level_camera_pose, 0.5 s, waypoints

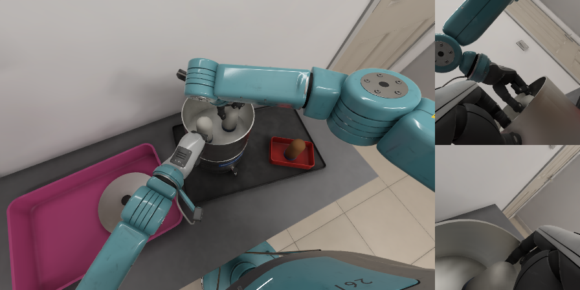R 53 482 354, 0 100 0, 80 0 60, 29, tips 13 16 124, 15 75 125, 6 45 63. L -27 467 233, 23 79 56, -30 61 -73, 0, tips 16 -39 124, 16 -54 125, 7 -45 63. Base. Camera 707, 2 90 44, 100 -2 0
R513620339500600500580500560029t500500500i500500500m500500500 L493617308523579556470561427000t500500500i500500500m500500500 B500500500

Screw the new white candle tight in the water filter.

R513621338501600500516500599036t501496500i500506500m500500506 L493617308524579557470561427000t502486495i504520491
